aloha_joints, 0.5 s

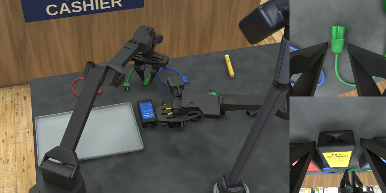R joints 75 59 36 -30 75 75, 318 107 846, 51 5 -86, -10 100 0, 66. L joints 31 57 38 0 85 3, 565 172 832, 1 -1 -100, 46 89 0, 30. Camera -804 311 1957, 75 -7 -66, -11 -99 -2
[0.534, 0.997, 0.657, -0.001, 1.475, 0.058, 0.45, 1.303, 1.036, 0.631, -0.516, 1.302, 1.303, 1.00]

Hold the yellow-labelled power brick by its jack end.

[0.534, 0.992, 0.666, -0.001, 1.463, 0.055, 0.11, 1.303, 1.036, 0.632, -0.518, 1.296, 1.303, 0.62]
